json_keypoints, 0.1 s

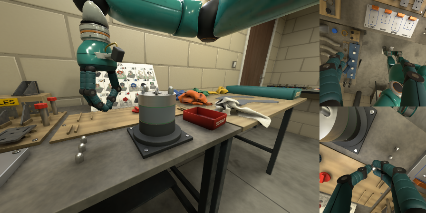R 483 -126 951, 0 0 -100, -36 93 0, 1, tips 0 -10 146, 12 8 147, -12 8 147. L 339 403 1264, 1 0 -100, 0 -100 0, 126, tips 0 75 145, 12 -74 147, -12 -74 147. Base. Head -40 15. Camera 175 -60 1020, 74 -62 -26, -64 -77 0
{"right": {"points": [482.5, -126.4, 1070.7, 486.5, -135.9, 950.6, 479.1, -116.3, 950.7], "thumb": [0.0, -10.3, 145.5], "index": [11.5, 7.7, 146.7], "middle": [-11.5, 8.0, 147.0]}, "left": {"points": [338.0, 402.9, 1383.8, 338.8, 329.8, 1263.9, 338.7, 475.9, 1263.8], "thumb": [0.0, 75.1, 145.4], "index": [11.5, -74.0, 146.6], "middle": [-11.5, -74.0, 146.5]}, "base": [0.0, 0.0, 0.000], "head": [-0.698, 0.262]}

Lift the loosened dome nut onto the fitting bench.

{"right": {"points": [489.3, -115.0, 1033.6, 489.7, -124.9, 913.6, 489.6, -104.9, 913.7], "thumb": [0.0, -3.8, 142.9], "index": [11.5, 2.5, 144.8], "middle": [-11.5, 3.8, 145.6]}, "left": {"points": [338.4, 402.9, 1382.9, 339.0, 329.8, 1262.9, 338.9, 475.9, 1262.9]}, "base": [0.0, -0.1, 0.000]}
